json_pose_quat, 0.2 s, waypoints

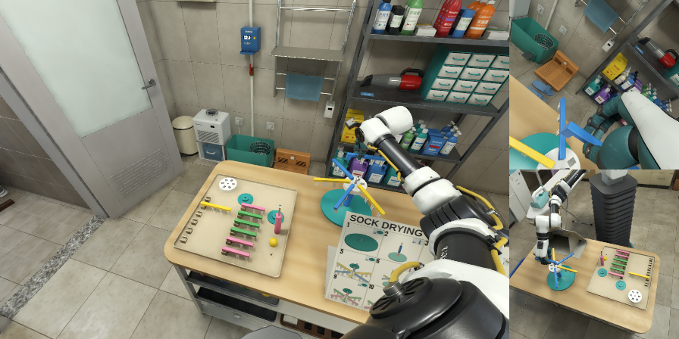R 429 -703 279, 0 0 -100, 76 -66 0, 6, tips 15 36 124, 24 57 125, 6 57 125, -10 43 56, -22 42 51. Base. Head -30 42. Camera 61 -52 790, 64 -37 -67, -50 -87 -1
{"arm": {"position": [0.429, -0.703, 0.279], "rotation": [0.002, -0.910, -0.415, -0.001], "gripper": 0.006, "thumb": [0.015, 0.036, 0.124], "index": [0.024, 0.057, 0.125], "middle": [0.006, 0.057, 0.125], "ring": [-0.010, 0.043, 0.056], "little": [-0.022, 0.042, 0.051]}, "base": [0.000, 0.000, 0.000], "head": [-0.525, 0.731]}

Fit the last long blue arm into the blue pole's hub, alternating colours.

{"arm": {"position": [0.428, -0.703, 0.280], "rotation": [0.001, -0.910, -0.415, -0.001], "gripper": 0.000, "thumb": [0.017, 0.059, 0.115], "index": [0.022, 0.046, 0.121], "middle": [0.005, 0.045, 0.119], "ring": [-0.010, 0.044, 0.056], "little": [-0.021, 0.041, 0.051]}, "base": [-0.020, -0.005, -0.062]}
